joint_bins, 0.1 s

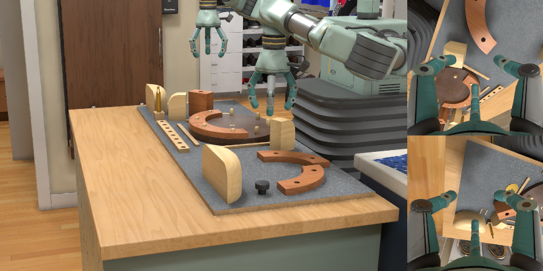R joints 120 62 -95 105 -121 135 99, 424 -357 202, 0 0 -100, 25 97 0, 78, tips 0 -47 147, 41 24 146, -41 23 147. L joints 98 49 -76 116 -124 131 87, 426 232 143, 1 -2 -100, 42 91 -1, 78, tips 0 47 147, 41 -24 147, -40 -23 147. Torso joints 280. Base. Camera 975 1565 479, -26 -93 -28, -96 27 0

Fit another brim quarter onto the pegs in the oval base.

128 128 128 128 128 128 128 141 128 128 128 128 128 128 128 128 128 126 139 126 137 129 122 111 140 128 128 128 128 128 128 128 128 128 128 128 128 128
